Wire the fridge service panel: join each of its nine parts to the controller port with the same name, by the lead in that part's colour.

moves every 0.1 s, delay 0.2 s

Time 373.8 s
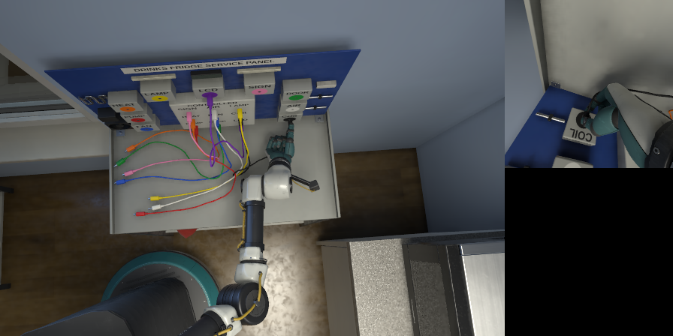C580 R534797334524502597486599502000t515536624i516556625m507545563r489542556l478542551e498751216

hold
hold
R497494511498499500500
R496493512496499499500
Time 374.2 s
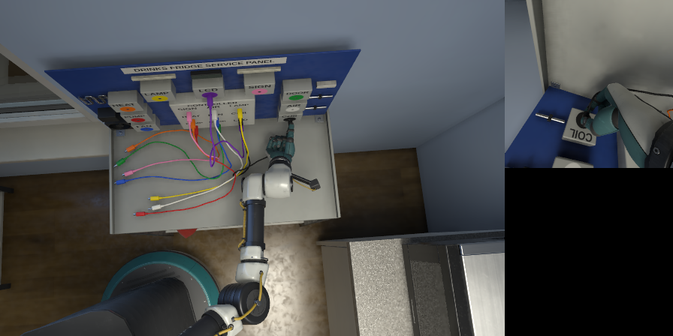C580 R534797335523504597486599499000t515536624i516556625m507545563r489542556l478542551e498750216

R497494512499496500500
R498496511504495500500
R498497510507498500500
R496498510507503500500
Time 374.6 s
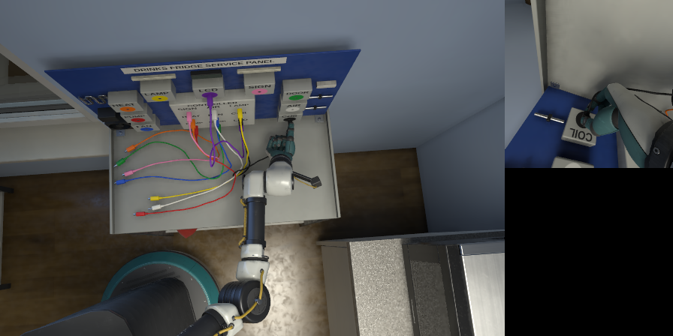C580 R534796335520507598486599496000t516536624i516557625m507545563r489542556l478542551e499750217

R494497510503505500500
R495495510498504500500
R496494509
R497494509500498500500
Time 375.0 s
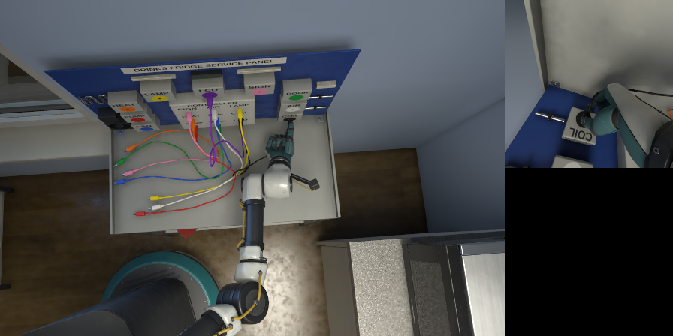C580 R534797335523502597486599502000t516536624i516557625m507545563r489542556l478542551e498751216

hold
R497495509
hold
hold
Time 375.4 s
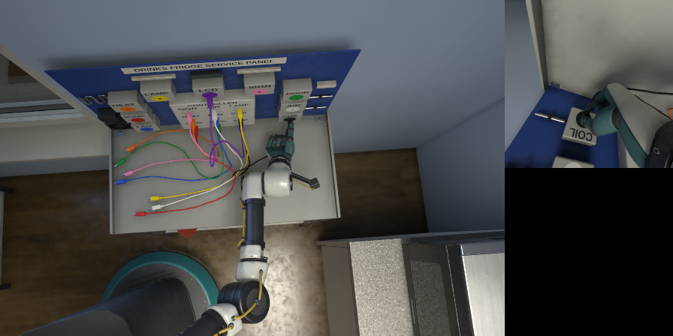C580 R534797335523505597486599499000t516536624i516557625m507545563r489542556l478542551e498751217

R495494507498503499500t506545472i510457470r500501500
R494493505496506499500t506546471i510456469
R494494504497505499500
Rt506544472
R496496506
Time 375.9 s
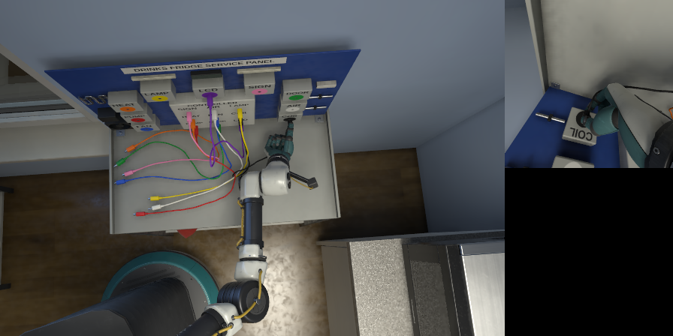C580 R533796335526507596486599497000t516537624i516558625m507545563r490543556l478542551e498751217

R496496508
R496496509499500500500
R496496509497500500500
R497497509499497501500
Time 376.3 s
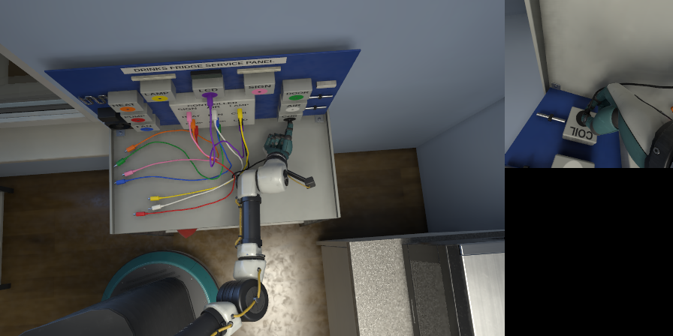C580 R533796335529509595487599495000t516540623i516561626m507545563r490543556l478542551e497751217

R499499508504496501500
R498500507507499500500
R496501507507502500500t505540474i511450467
R495500508502504500500
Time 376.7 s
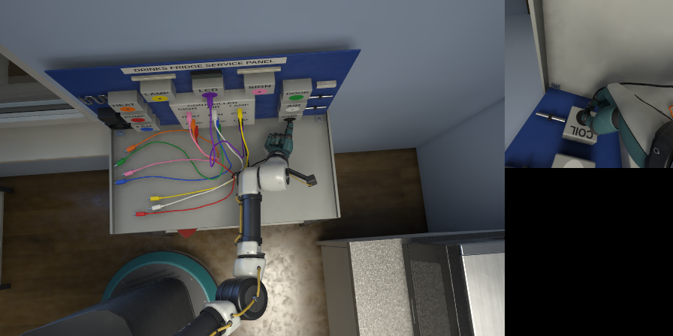C580 R533795336528511595486599492000t517542622i516562626m507545563r490543556l478542551e497750218

R495498508498504500500
R496498508498501500500
R497498507500498501500
hold
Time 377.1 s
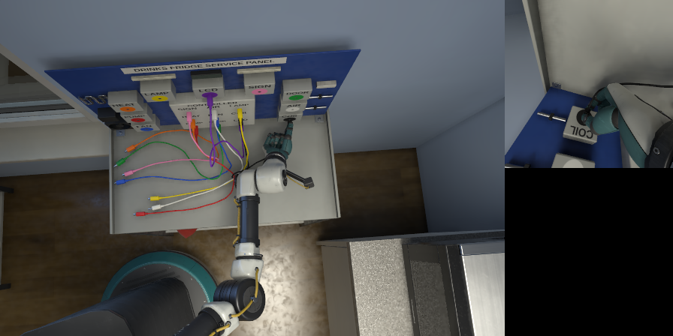C580 R533795336531507595487599497000t517542622i516562626m507545563r490543556l478542551e496752218

hold
R497498507501499500500
hold
hold
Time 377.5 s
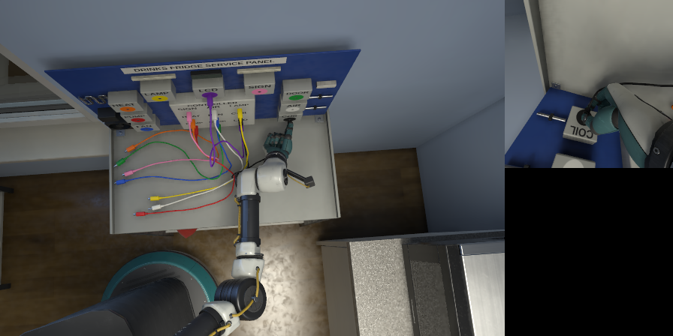C580 R533795336530509595486599495000t518542622i516562626m507545563r490543556l478542551e496751218

R497499504
R497499501
R497499500
R497499499
hold
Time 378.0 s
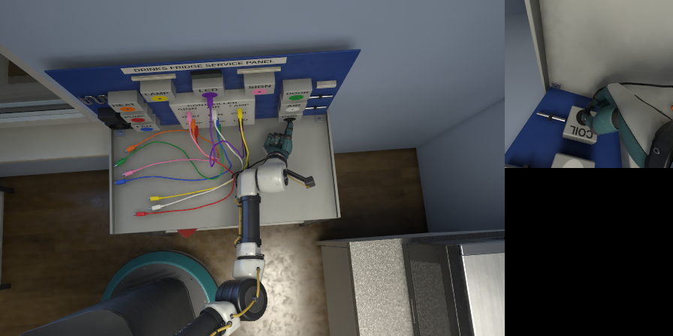C580 R533795336529509595486599495000t518542622i516562626m507545563r490543556l478542551e497751217

hold
Rt505539474i511450468
Rt502529484i508459479m500500502r500499502l500499501
Rt499506497i503482494m500499503r500500504l500499503
Rt498489502i500500499m500499509r500498508l501497506
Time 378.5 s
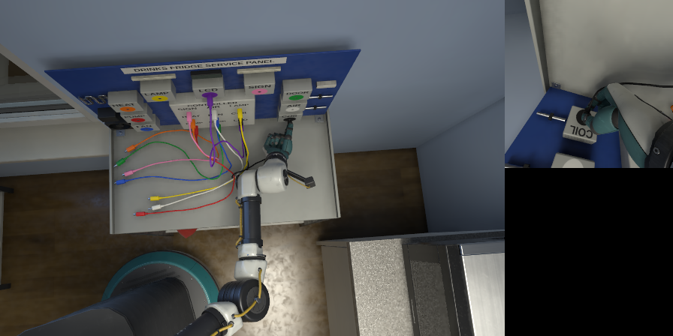C580 R533795336529508595486599495000t517542622i515563626m507545563r490543556l478542551e498751216

Rt497487501i499503499r500499505l501498507
Rt498488501l501499505
Rt499493501i499503500m500499503r500500502
Rt500499501m499500502r500500502l500500501
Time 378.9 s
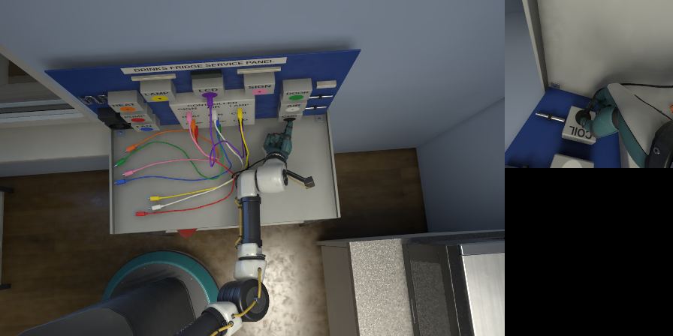C580 R532795336529508595486599496007t515532624i515564625m507544571r490541563l479539558e498751216

Rt500501500
R500500497503498500500t500502500m500500501r500500501
R501502496506496500500r500499501
R502503495507495500500
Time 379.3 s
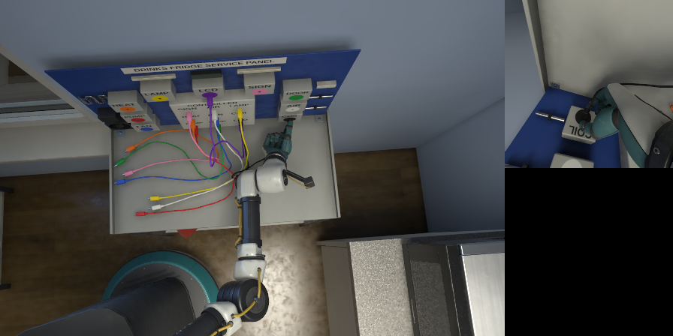C580 R532795336529508595486599496011t515528625i515566625m506544574r490541565l478539559e498751216

R502502495506496500500i500499500
R501500496504497500500
R500500497503499500500
hold
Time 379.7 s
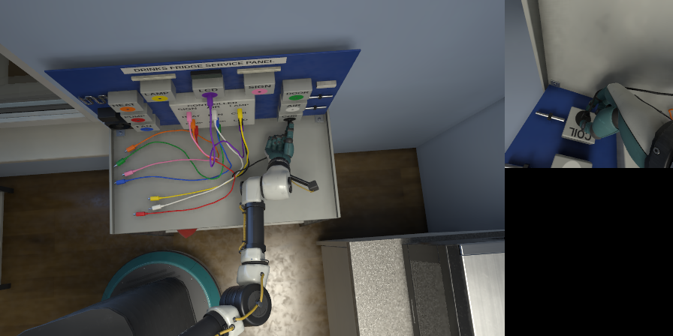C580 R533797334523500597486599504010t515529625i515565625m507543574r490540566l478539559e499751214

hold
hold
hold
hold
Ri500501500
hold
hold
Ri499502500
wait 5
Rt500503500i500499501
Rt500506500i500496501
R498498499501500500500i501495500
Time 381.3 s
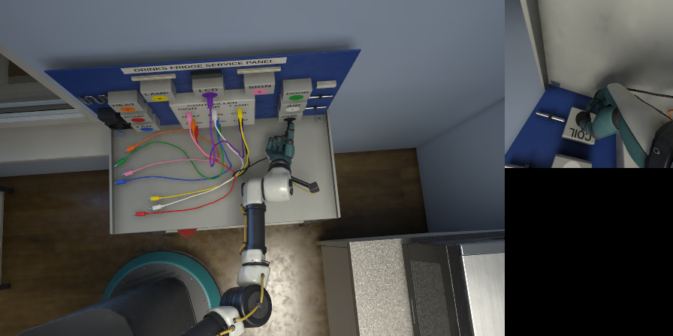C580 R534797334523498597486599505010t515529625i515565625m507543574r490540566l478539559e500751213

Rt500506500i501492500
Rt500500499i501492500
Ri501493500
Rt501518494i503482493m500500499r500500499l501501499
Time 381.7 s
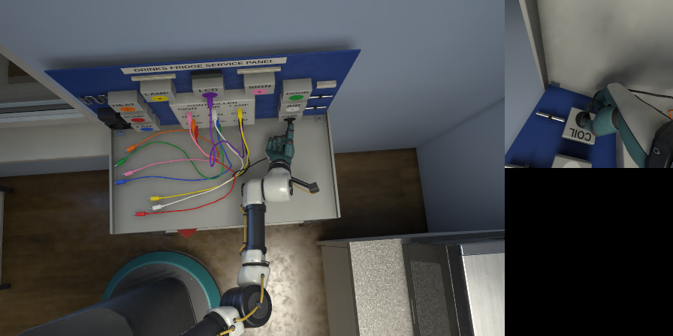C580 R534797334523497597485599506003t515534625i516560626m507543574r490540566l478539559e499751213

Rt504535486i506469483m500500497r500500497l501501498
Rt506546476i509460472l501501497
Ri509460473m500500497r500500497
Rm500500497r500500497l501500498
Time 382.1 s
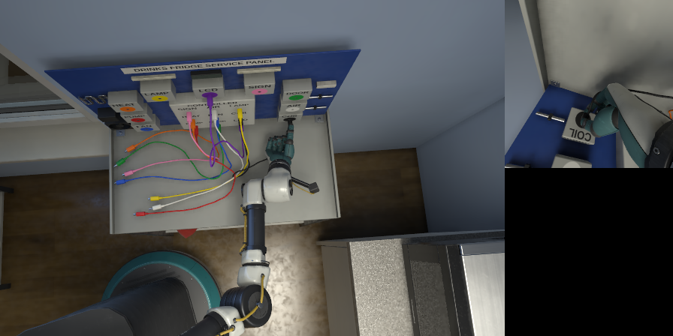C580 R534797334523497597485599506001t515534624i516556626m507543574r490540565l479539559e499751213

Rm500500497l500500498
R498498499m500500497r500500497l500500498
hold
Rm500500497r500501497l500501498
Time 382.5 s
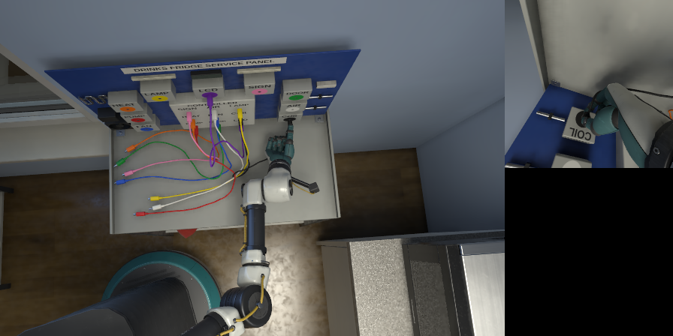C580 R534797334523497597485599506000t514537624i516558626m507543569r490540561l479540555e499751213

hold
hold
R498496499495499499500m500500497r500501498l500501498
R498494499491499499500
R498493501491499499500
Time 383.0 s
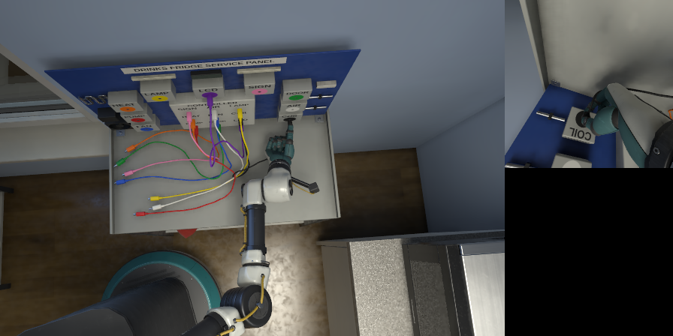C580 R533797334523497597485599506000t514537624i516558626m507544566r490541558l478541553e500751213

R497494504m500501499r500501499
R496495506498500500500
R496495508
R496495509
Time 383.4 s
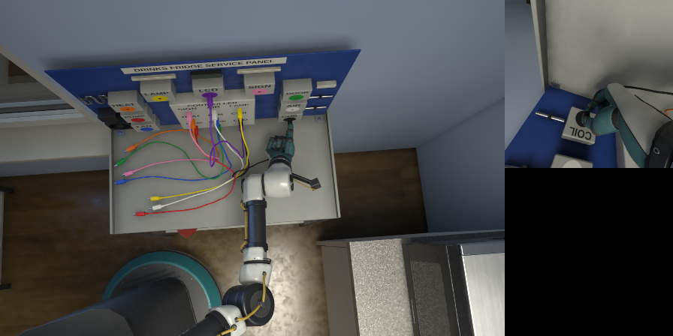C580 R533796334522507597487599496000t514538624i516559626m507544563r490542556l478542551e501749214

R496496509
R496497509502501500500
R495498509504502500500
R495499509506500500500
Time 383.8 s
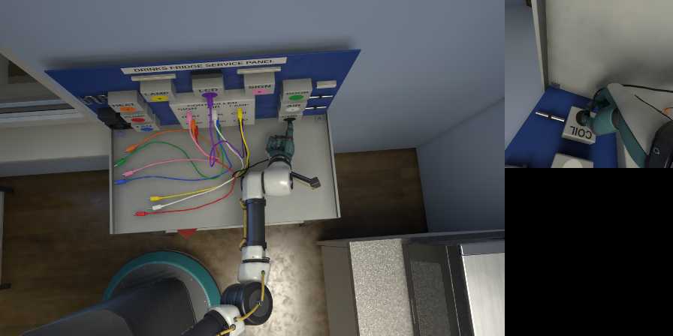C580 R533795334523508597486599495000t515539623i516560626m507545563r490542556l478542551e500749216

R497499509506498500500
R499498509503496500500
R499496509499496500500
R498494509497498500500
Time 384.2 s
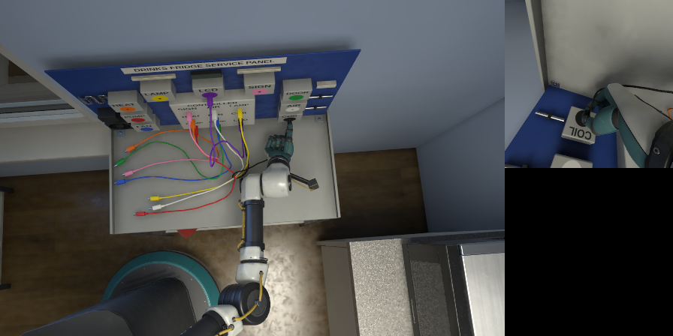C580 R533796335524504597486599499000t515540623i516560626m507545563r490542556l478542551e498751215

R496493509497501499500
R495495509500503500500
R495496509503503500500
R496497509504500500500
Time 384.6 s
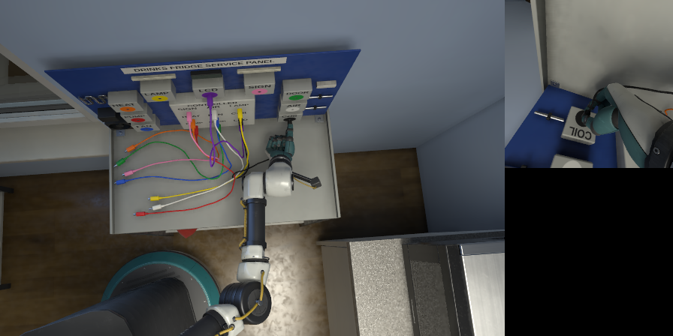C580 R533796335522507597486599496000t515540623i516560626m507545563r490542556l478542551e499749216

R497496510503498500500
hold
hold
hold
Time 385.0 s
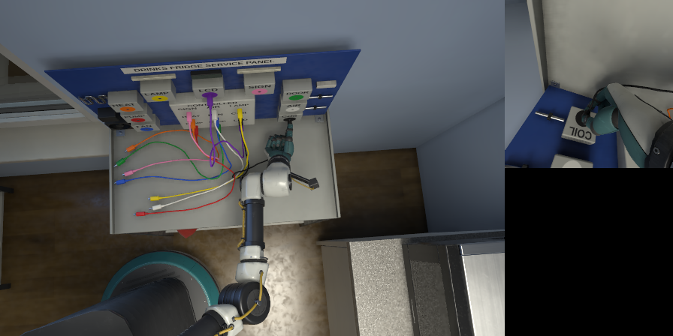C580 R533796335523505597486599498000t515540623i516560626m507545563r490542556l478542551e499750216

R497497510503499500500
R497497510505500500500
R497497510507500500500
R497497510507500500500
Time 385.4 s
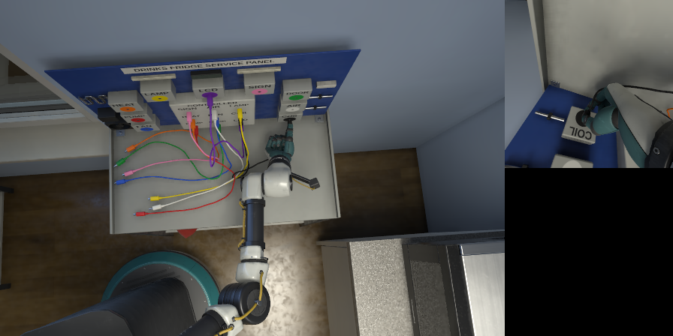C580 R533796335523504597486599499000t515540623i516560626m507545563r490542556l478542551e499750216

R496497510507500500500
R496497510506500500500
R496497510507500500500
R497497510507500501500
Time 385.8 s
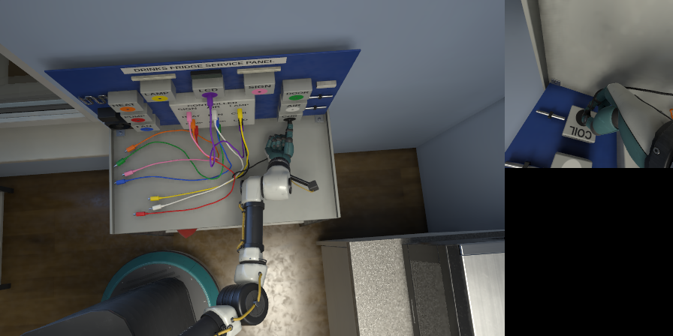C580 R533796335523498597486599506000t515540623i516560626m507545563r490542556l478542551e498752215

R496497510506500501500
R496496510505500500500
R496496510505500500500
hold
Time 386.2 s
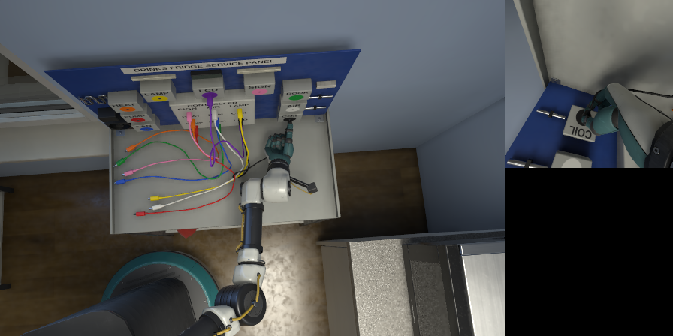C580 R533796335524491597485598513000t515539624i516559626m507545563r490542556l478542551e496753215

R497495509503500500500
R497495509
hold
hold
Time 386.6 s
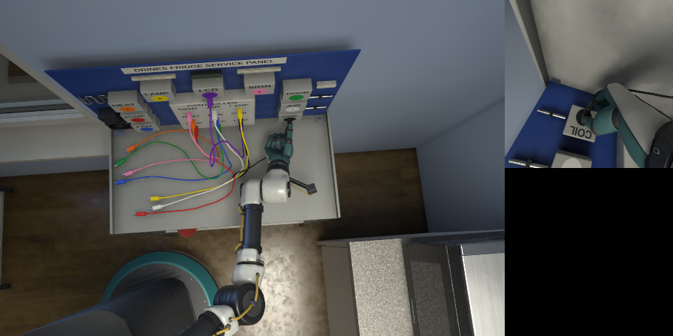C580 R533796335525489596485598515000t515538624i516559626m507545563r490542556l478542551e496754215

R497496507500499500500
R497496504498499499500
R498496502496499499500
R498496501496499500500
R498495500497499500500
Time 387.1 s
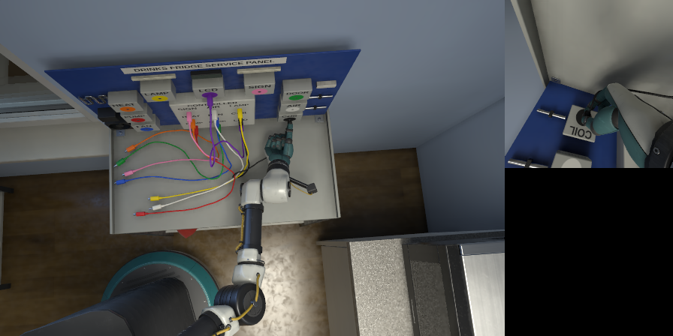C580 R533796335524491597485598513000t515538624i516559626m507545563r490542556l478542551e496753215

R498495500498500500500
hold
hold
hold
